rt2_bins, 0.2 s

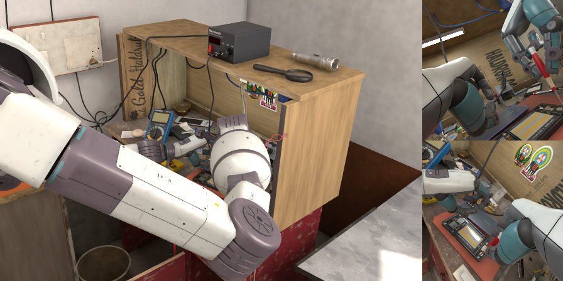R 742 -17 856, 1 7 -100, 84 55 5, 0, tips 22 44 152, 24 70 155, 9 56 79. L 790 97 827, 69 -31 -65, -65 11 -75, 0, tips 24 -45 133, 27 -72 136, 9 -54 92. Base. Camera -74 -853 1592, 58 66 -47, 76 -65 3

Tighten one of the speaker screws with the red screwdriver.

0 127 128 128 128 128 84 255 128 128 128 128 128 128 128 128 128 128 128 128 128 128 128 255 128 128 128 128 128 128 128 128 128 128 128 128
